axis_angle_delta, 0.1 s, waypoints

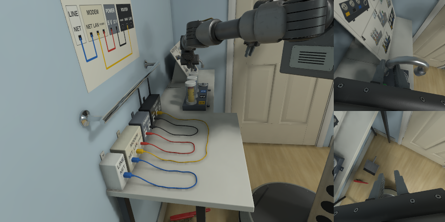R 516 -381 197, 31 -9 -95, -27 -96 0, 24. L 754 -82 163, 42 -62 -66, -83 -56 0, 21. Camera -112 928 528, 67 -59 -45, -69 -72 -10

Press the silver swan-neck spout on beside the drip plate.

right position: 0.0 0.0 0.0
left position: 0.0 -0.1 0.0; rotation: -0.23 0.97 0.11 0.7; gripper: 0.7
